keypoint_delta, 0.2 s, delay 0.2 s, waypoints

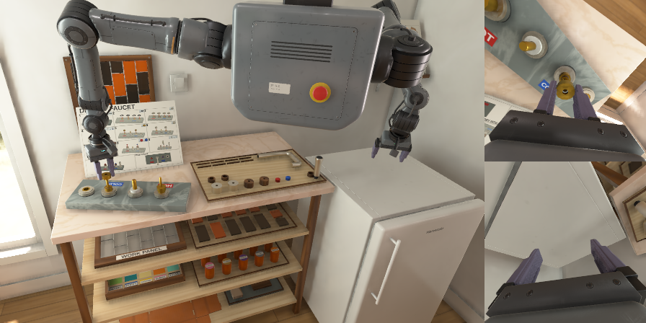R 594 578 1145, 11 88 46, -97 0 23, 94. L -479 647 1048, 0 100 0, -80 0 -60, 34. Base. Camera 766, 2 48 88, 100 -4 0

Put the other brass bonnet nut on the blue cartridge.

R500500501500500498500500498 L500514500509499507493499495 B500499500
